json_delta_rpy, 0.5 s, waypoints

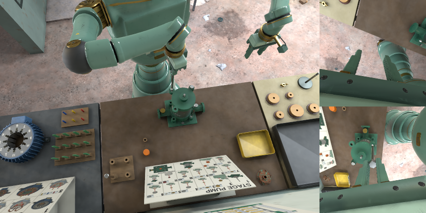R 353 -25 380, 1 0 -100, -100 1 -1, 16. L 388 356 315, -1 0 -100, -12 -99 0, 52. Base. Camera 727 -230 1078, -34 13 -93, 40 92 -2

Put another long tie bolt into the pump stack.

{"right": {"position": {"x": 1.6, "y": -0.2, "z": -6.2}, "grip": 0.00}, "left": {"position": {"x": 0.1, "y": -0.3, "z": 0.0}}, "base": {"forward": 0.2, "left": -0.1, "turn_left": 0.0}}
